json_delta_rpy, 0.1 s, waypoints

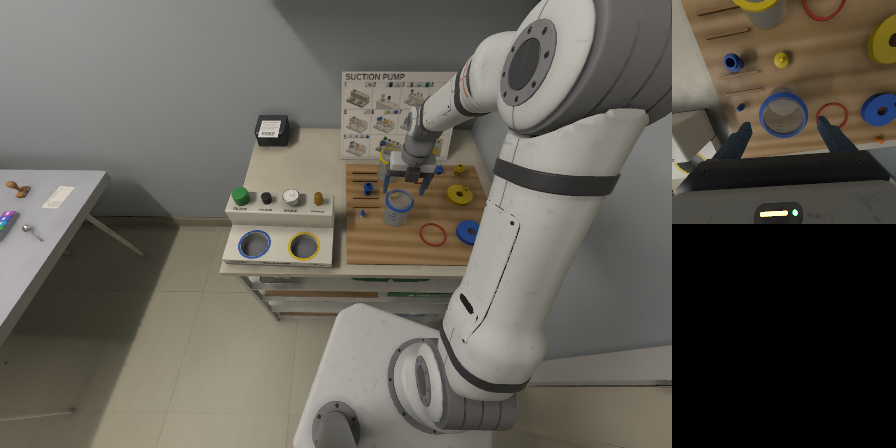R 509 157 150, -1 0 -100, 26 -97 0, 94. Base. Head 20 57. Camera -11 174 717, 51 19 -84, 35 -94 0

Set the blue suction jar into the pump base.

{"arm": {"position": {"x": 0.0, "y": 0.0, "z": -20.0}, "rotation": {"roll": 0.3, "pitch": 0.2, "yaw": -0.1}}, "head": {"pan": -0.6, "tilt": -0.2}}
